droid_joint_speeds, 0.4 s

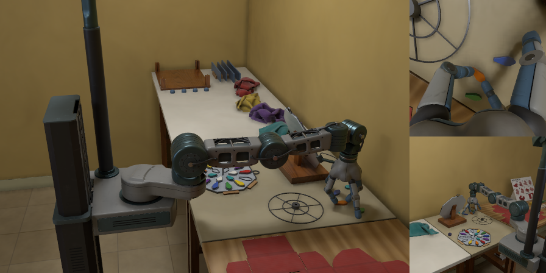R joints 26 -22 82 8 -23 90 19, 755 -83 23, 0 0 -100, 100 0 0, 29, tips 0 -23 156, 114 0 146, 0 24 156, -114 0 146. Torso joints 577. Base. Camera 20 -1304 884, 17 89 -42, 98 -19 0

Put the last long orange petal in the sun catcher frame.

[0.57, -0.72, -0.31, 0.31, -0.21, -0.01, 0.43, 0.91, 0.000, 0.000, 0.000, -0.021, 0.000, 0.013, 0.000, 0.000, 0.000, 0.021, 0.000, 0.013, 0.000, 0.000, 0.000, 0.000]
